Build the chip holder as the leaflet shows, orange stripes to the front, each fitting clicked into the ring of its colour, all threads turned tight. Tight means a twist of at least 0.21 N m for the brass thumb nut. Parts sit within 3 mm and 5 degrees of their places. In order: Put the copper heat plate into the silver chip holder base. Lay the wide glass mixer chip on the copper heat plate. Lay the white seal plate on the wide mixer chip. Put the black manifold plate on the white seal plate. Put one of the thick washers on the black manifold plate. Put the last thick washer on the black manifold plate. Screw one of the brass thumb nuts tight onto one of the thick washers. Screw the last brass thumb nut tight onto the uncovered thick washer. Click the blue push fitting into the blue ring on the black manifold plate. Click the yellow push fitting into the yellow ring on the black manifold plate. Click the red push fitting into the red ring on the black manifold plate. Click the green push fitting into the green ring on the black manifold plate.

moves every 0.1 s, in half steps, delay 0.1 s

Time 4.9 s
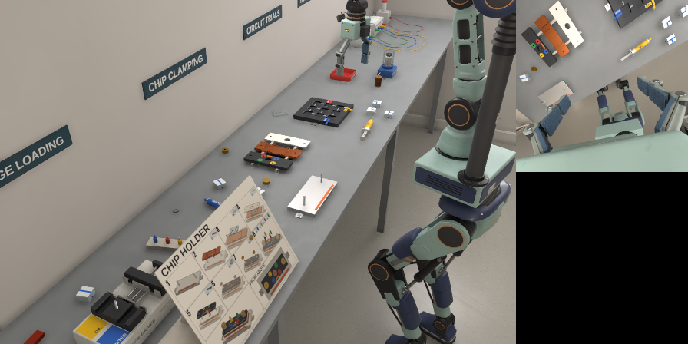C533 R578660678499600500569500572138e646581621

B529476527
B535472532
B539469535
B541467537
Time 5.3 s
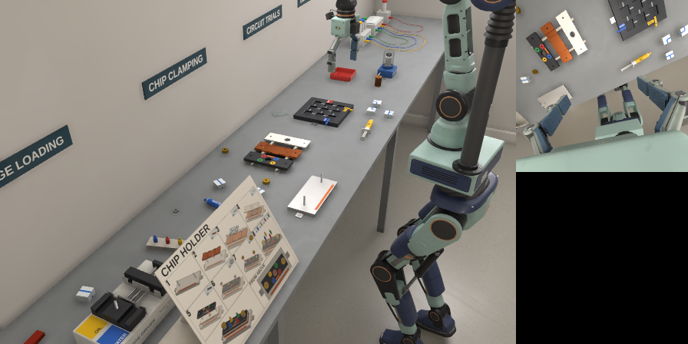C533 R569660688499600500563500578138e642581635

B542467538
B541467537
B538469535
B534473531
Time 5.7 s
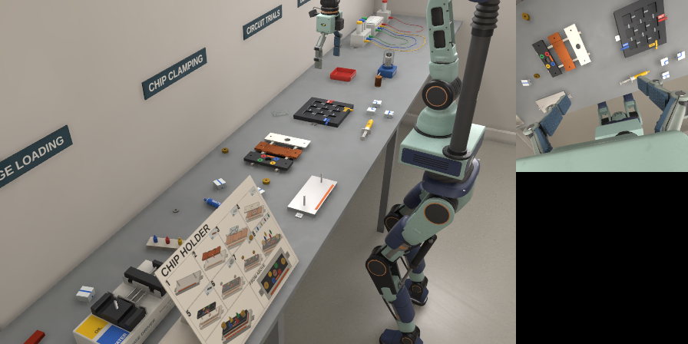C533 R557660699499600500554500584138e635581655

B529477526
B523482521
B515488514
B506494506
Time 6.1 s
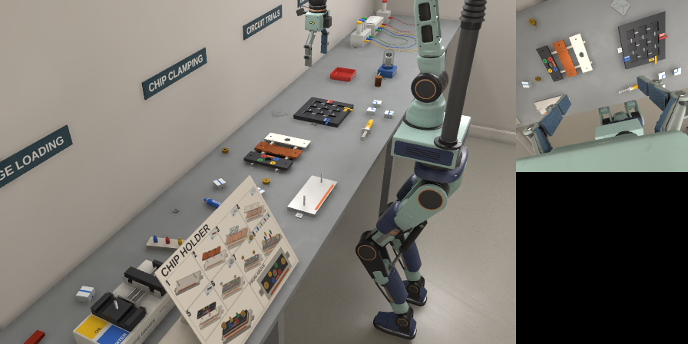C533 R548660706499600500548500588138e629581669

hold
hold
hold
hold
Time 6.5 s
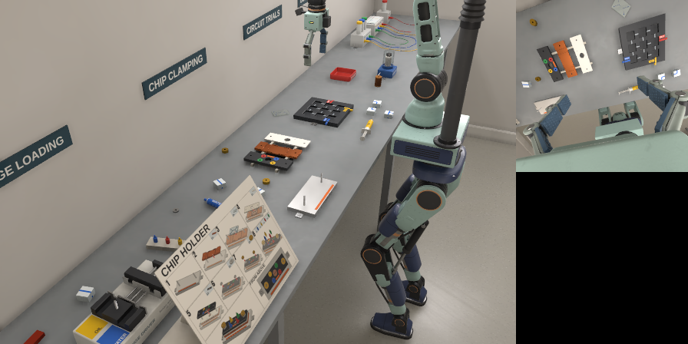C533 R548660706499600500547500588138e628581671

hold
R485524487500500500460
R466550474500500500460
R451570465500498500460
R447578460500498500460
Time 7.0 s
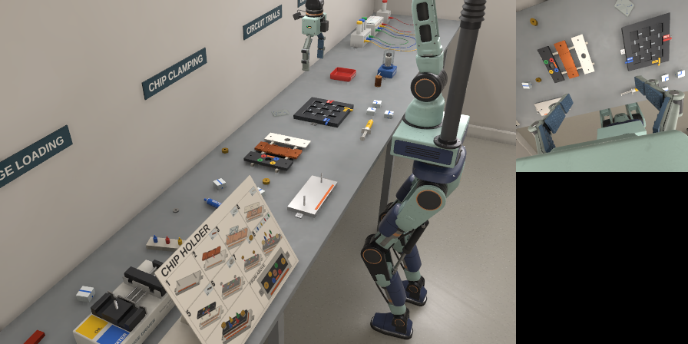C533 R544665704499600500547500588126e625582672

R447582458500500500462
R447582458
R447580460500498502500
R447580460500498502500
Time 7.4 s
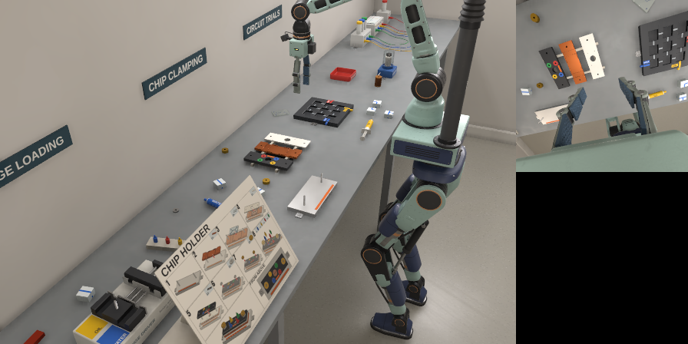C533 R533683695500600500546500589074e614586675

R445580458
R445580458
R445580458500498502500
R447580460
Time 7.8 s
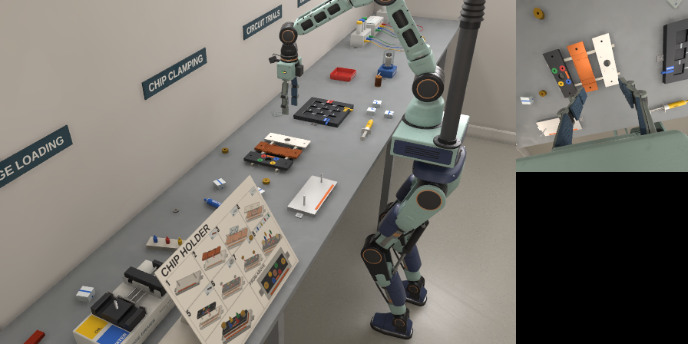C533 R521700686500600500545500589074e599593676

R451584461
R460586469
R475576482
R487558493
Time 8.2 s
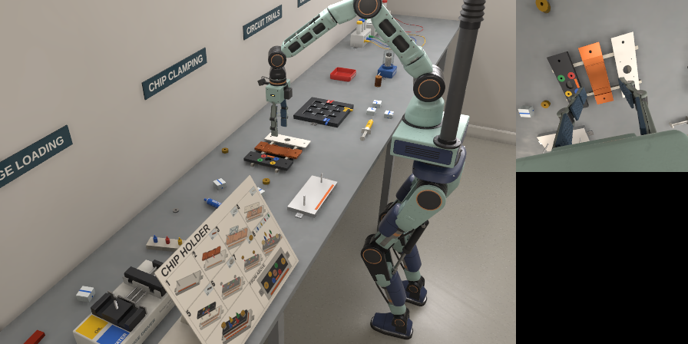C533 R510719677501600500545500589074e585603676

R498532498
hold
hold
hold
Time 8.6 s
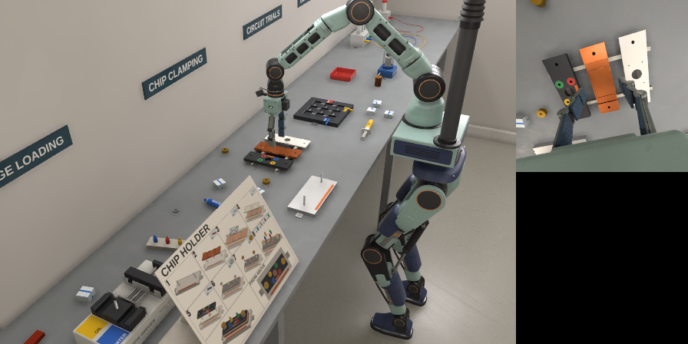C533 R509727676500600500545500589074e581607675

R502524498
R504548496
R504554498500500498500
R502544498
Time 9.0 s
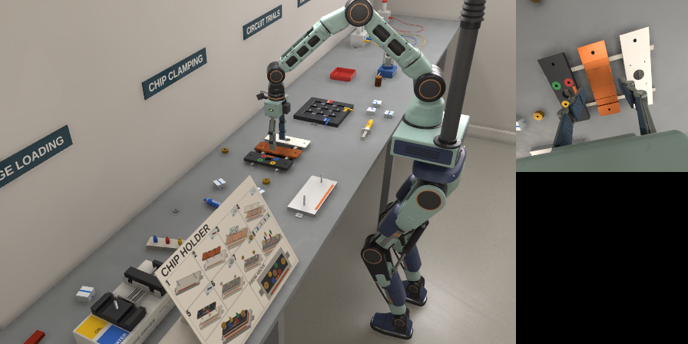C533 R509732676500600500545500589074e579609676

R502524500
hold
hold
R500500500500500500474
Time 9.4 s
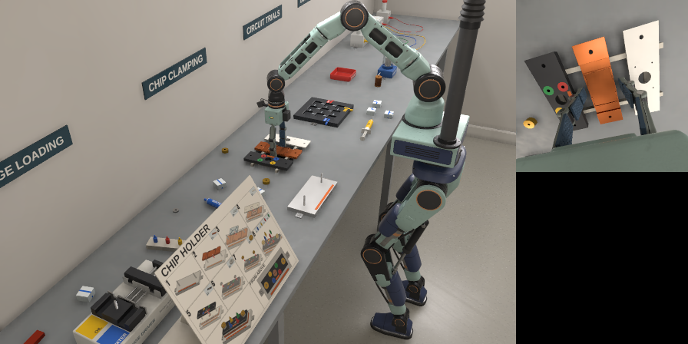C533 R510738676501600500545500589074e577612676

hold
hold
hold
hold
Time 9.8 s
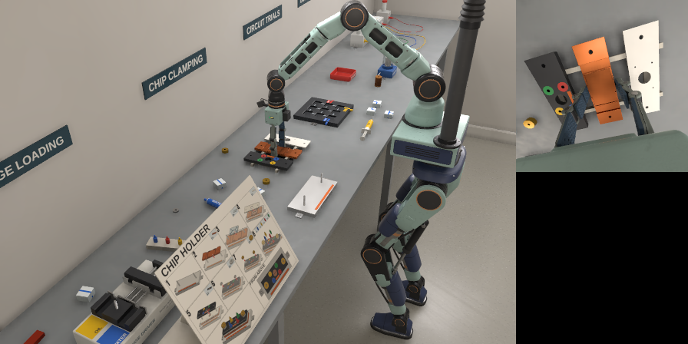C533 R510738676500600500545500589058e577612676

hold
hold
hold
hold
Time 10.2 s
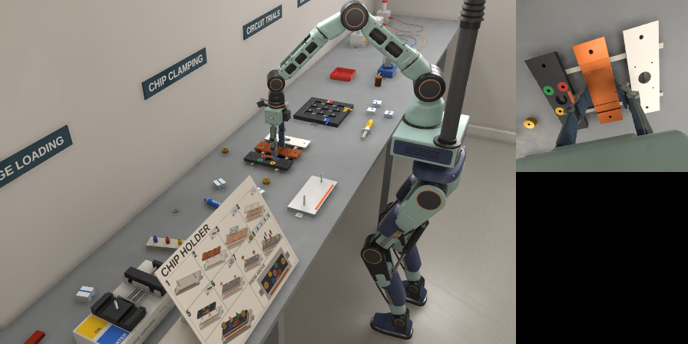C533 R510738676500600500545500589057e577612676

hold
R500468498500498500500
R501436492500496500500
R504414474500484502500
R513414451500470502500
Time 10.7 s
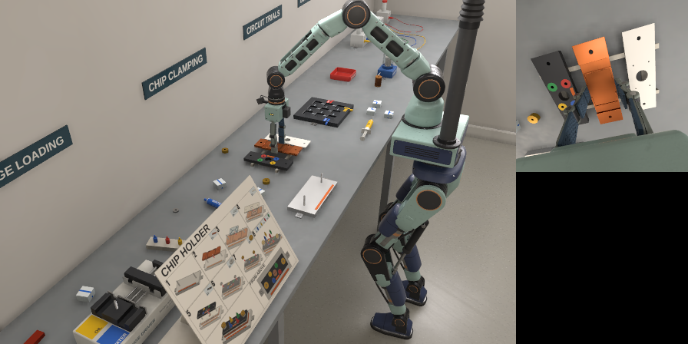C533 R510734676501600500544500590057e579609675

R519438428500456500500
R522468414500446500500
R524490410500442500500
R524494408498442500500
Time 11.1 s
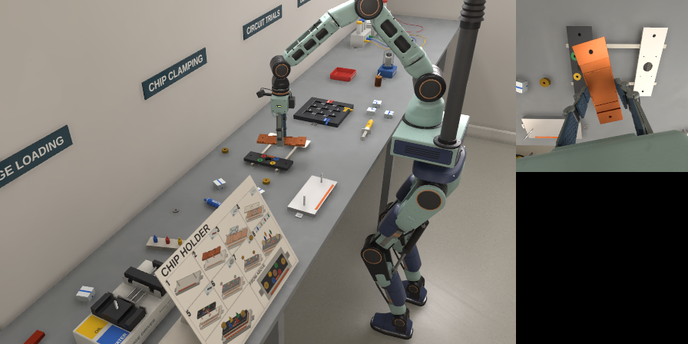C533 R514720661500600500514500599057e586601671

R524496410498444498500
R524496408500442498500
R526496408500442500500
R524496408498444500500
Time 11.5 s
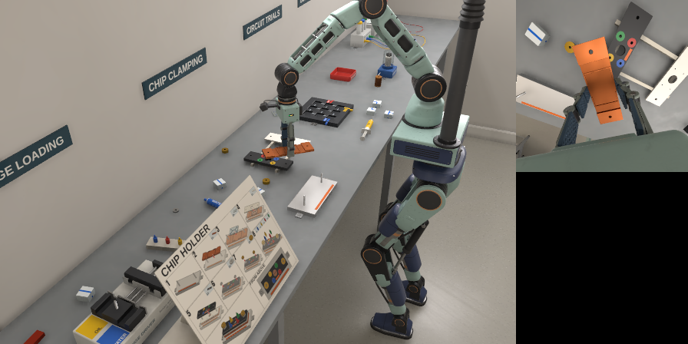C533 R519720641500600500469500595057e587600666

R524494410498444500500
R524496410498444500500
R524496408498442500500
R524498412498446500500
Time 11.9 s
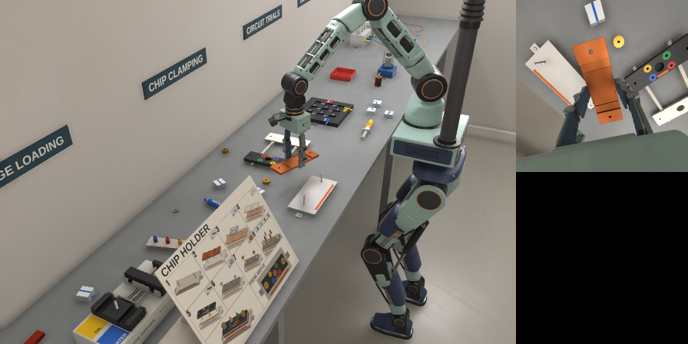C533 R524720621500600500432500573057e586601660

R517510435500460500500
R513520461500474500500
R505514482498488500500
R502502496
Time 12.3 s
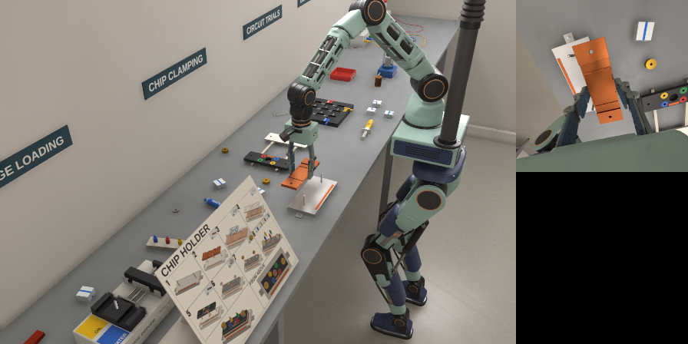C533 R528722606500600500412500548057e583604655

hold
R500496502500500500500
hold
hold
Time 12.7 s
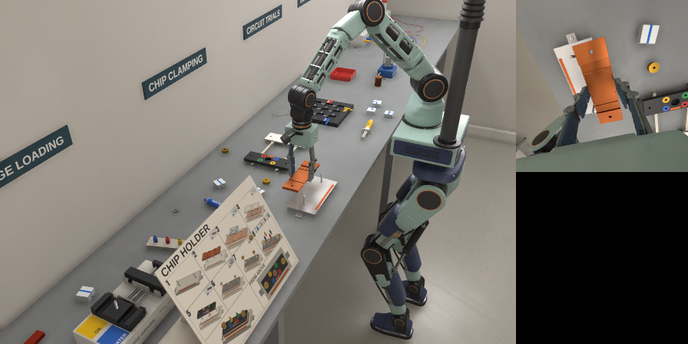C533 R528723606500600500412500547057e583604655

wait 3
R517498491502500500500
R535500479e507494491
R542500473
R536500477502500500500
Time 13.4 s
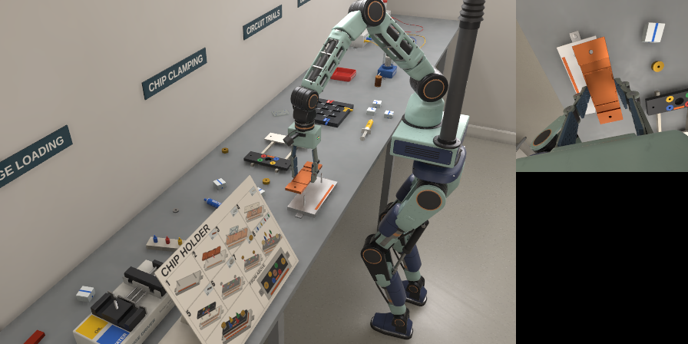C533 R532724604500600501412500547057e583604654

R527498484
R517498491
R508502497
R504506498
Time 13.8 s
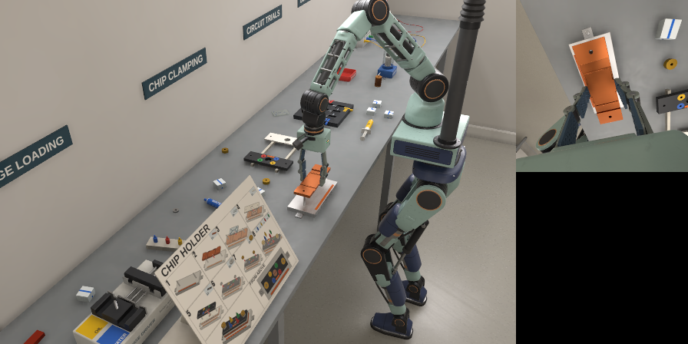C533 R538725600500600502412499547057e585603652

R500506500
R500506500
R500508500
R500508500
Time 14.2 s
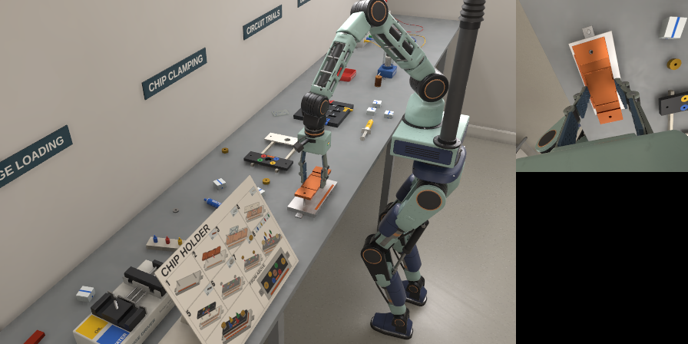C533 R538727600500600501412500547057e584604651

R500504502
hold
hold
hold
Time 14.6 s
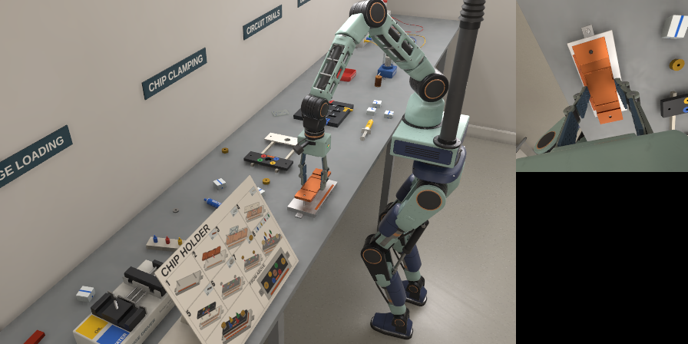C533 R538729600500600501412500547057e583604651

R502518500
R502540500
R500542500
R500524498
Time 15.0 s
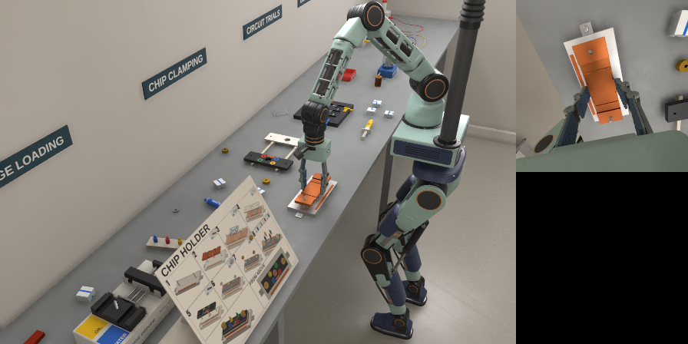C533 R538733600500600502412500547057e581606650

R502508500
hold
hold
R502506500502500500511
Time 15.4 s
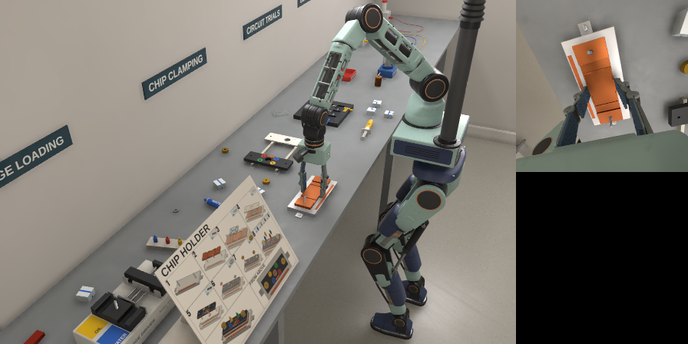C533 R538736600500600501412500547057e580608649

hold
hold
hold
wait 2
R500472504
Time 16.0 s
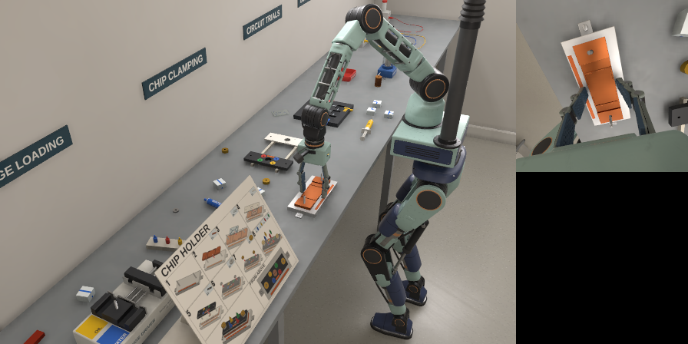C533 R538737600500600501412499547068e580608649

R499438510500502500500
R496416528500504500500
R494418551500506500497
R489440577500510500500
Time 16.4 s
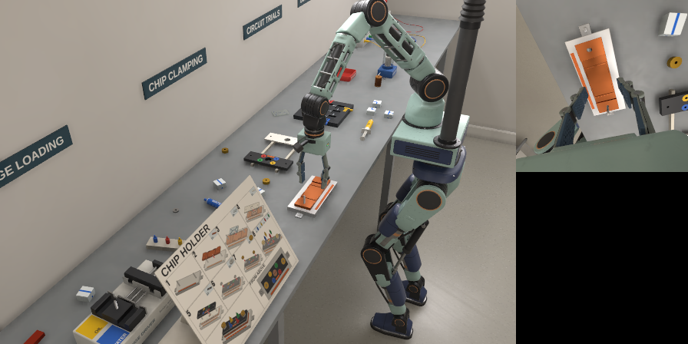C533 R537726603500600501412499548068e585602653

R487464595500514498500
R485484605500516498500
R483496605500514500500
R486500607500514500500
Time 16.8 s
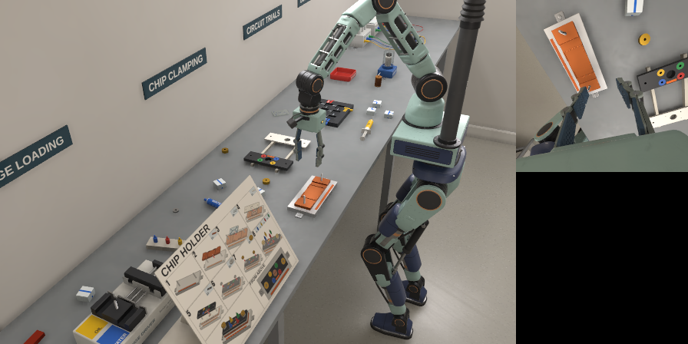C533 R535716619500600501416500555065e593596663

R486500607502514500500
R484500607502516500500
R484500607500516500500
R484502607500514500500
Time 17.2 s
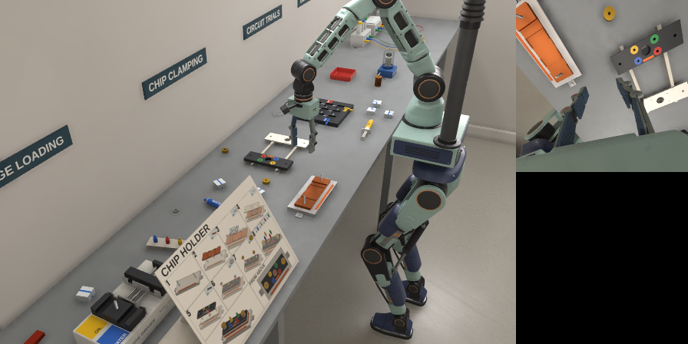C533 R531716645500600501424499565065e596594671

R485502605500514500500
R486500607502516500500
R486500607502516500500
R484500607500514500500
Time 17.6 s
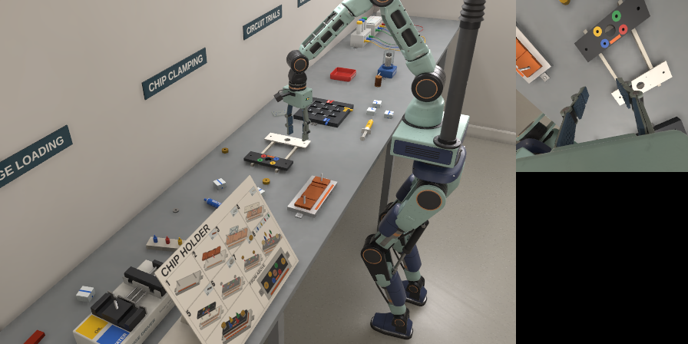C533 R528716669500600500432500573065e598595680

R484500607500514500500
R484500607502516500500
R484500607502516500500
R483500605500514502500
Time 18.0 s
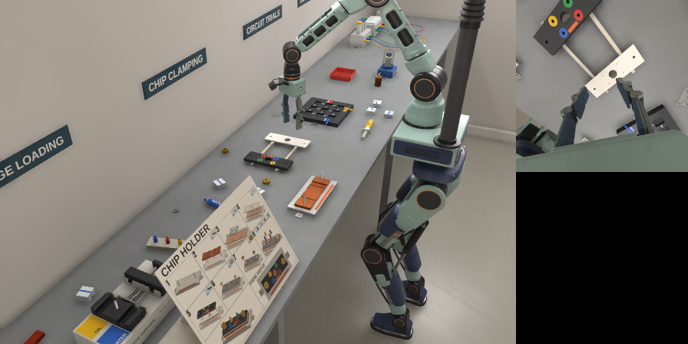C533 R524716692501600500441500581065e597598688

R484500607500514502500
R485500605500514500500
R485502605502514500500
R484502609502516500500
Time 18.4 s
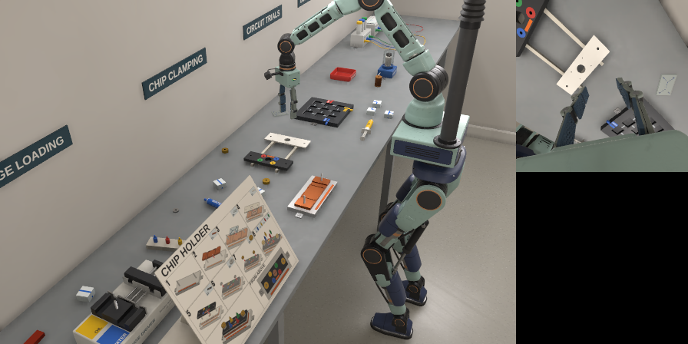C533 R521716715500600500450501586065e595603698

R484500609500516502500
R484500607500516502500
R485500605502514500500
R483502605502514500500
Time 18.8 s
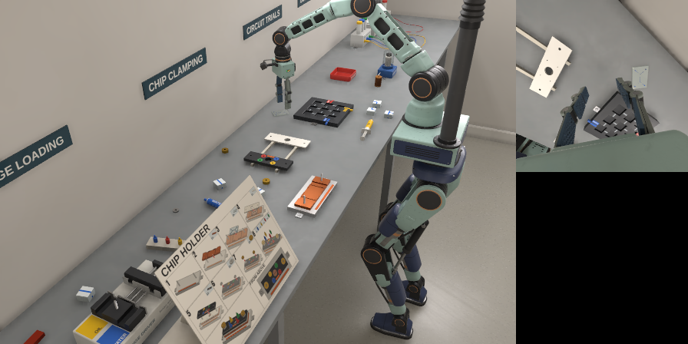C533 R517716739500600499460501592065e592612707

R483508605502514502500
R487532593500514502500
R487556575500512502500
R491566545502506500500
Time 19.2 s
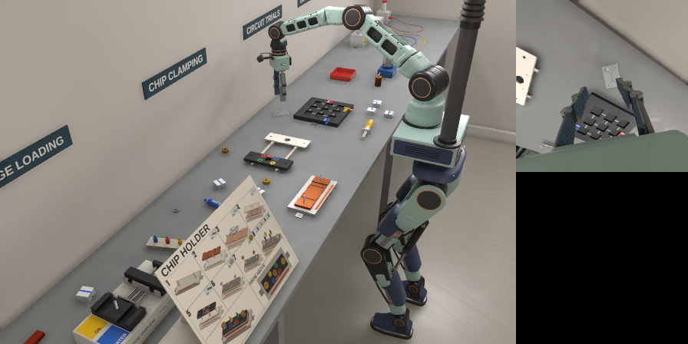C533 R515718759500600500469500595065e586627717

R497560520
R498534502
R498512500
hold
